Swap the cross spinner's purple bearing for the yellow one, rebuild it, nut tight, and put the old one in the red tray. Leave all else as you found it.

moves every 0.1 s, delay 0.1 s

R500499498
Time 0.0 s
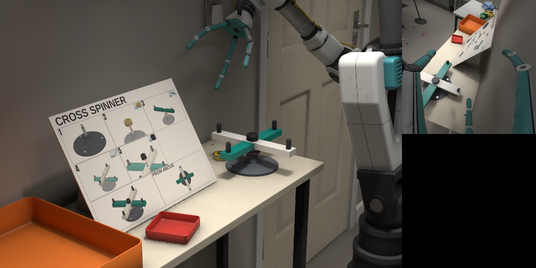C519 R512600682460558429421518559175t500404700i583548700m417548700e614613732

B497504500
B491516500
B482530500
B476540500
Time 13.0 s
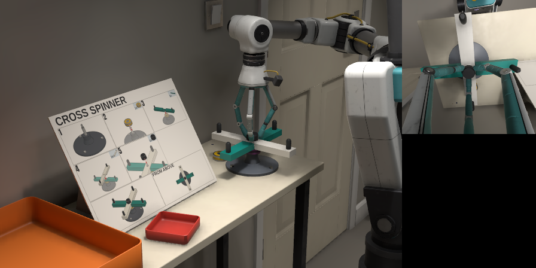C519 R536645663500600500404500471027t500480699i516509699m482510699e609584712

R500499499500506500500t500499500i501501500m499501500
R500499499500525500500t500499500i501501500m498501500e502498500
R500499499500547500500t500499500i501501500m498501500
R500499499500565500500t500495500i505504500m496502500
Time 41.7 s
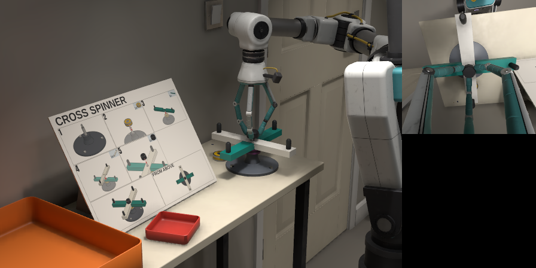C519 R536643664500600499404500472027t500480699i518510699m483510699e609583712

R520477501501512500500t500514495i483488493m517489493
R539481505500520500500t500512496i486490494m514491494
R556487507500526500500
R568498509500531500500t500512497e575500502
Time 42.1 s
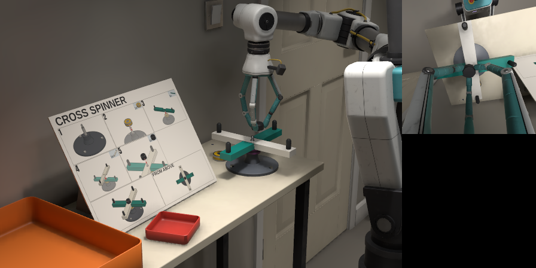C519 R543637665500600500401500485027t500480699i518510699m484510699e618580713

R571510509500533499500m514490495
R561529507500535499500t500513496i484489494m515490494
R547545505500536499500i485490495m514490495
R530558502500535499500
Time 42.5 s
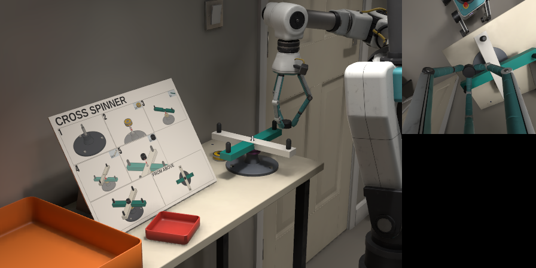C519 R564641668499600500402499521027t500480699i518510699m484509699e641583713

R516562500500531499500
R507553499500523500500
R502540498500515500500t500514496i483489494m516489494
R501527498t500516495i481487492m518487492
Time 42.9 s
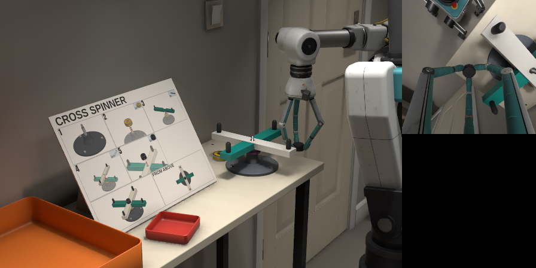C519 R569659669500600500414500551027t500480699i518510699m484510699e646589712

R500519498t500514496i483489494m516489494
R500512499t500512497i485490495m514490495
R500505499
hold
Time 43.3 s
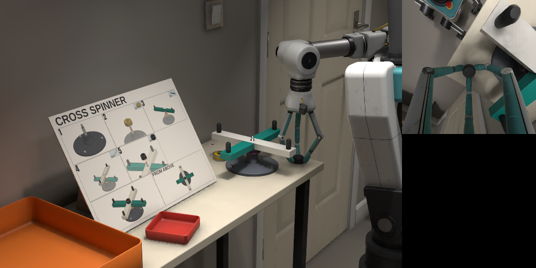C519 R569666669500600500416500555027t500480699i518510699m483509699e647591712

Rm514490495
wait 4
R500499499
hold
hold
Rt500507499i493495498m507495498
R500499499t500501500i500500501m500500501
Rt500499500i501500500m499500500
Rt500498500i501501500m499501500
Rt500498499i501501499m498501499
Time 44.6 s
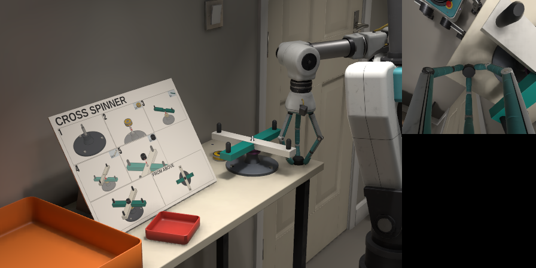C519 R569666669500600500416500554032t500477699i520511700m482510700e647591712

R500497499t500498500i502501500
R500489499t500492500i507504500m492505500
R500479499500501500500t500487500i512507500m488508500e503491499
R500468499500505500500t500483500i515509500m484509500e502487499
R499459498500510500500t500485500i514508500m486508500
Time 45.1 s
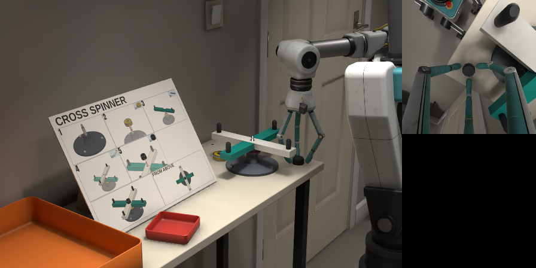C519 R570663669500600500416500555055t500466699i529516699m472516699e647589712

R496450497500518500500
R491443496500525500500
R479443492500530500500i501501500
R466450487500533499500
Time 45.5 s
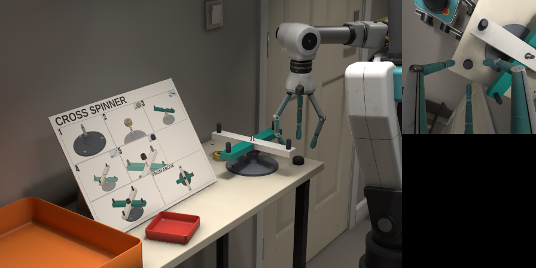C519 R568647669500600500429500570079t500454699i540523699m460523699e643584712

R453464483500533499500e439483505
R443479480500533499500e433485503
R439491478501531500500
R440500479501530500500
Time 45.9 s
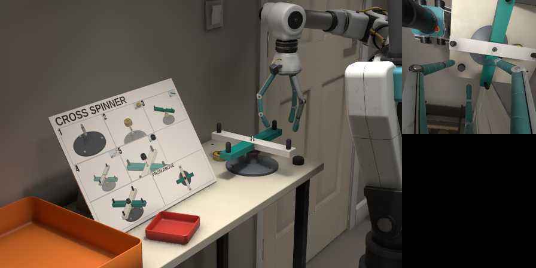C519 R554637664501600499458501591079t500454699i540523699m460523699e622578713

R450507482501526501500
R464511487500521501500
R480510492500513501500
R491506496500507501500
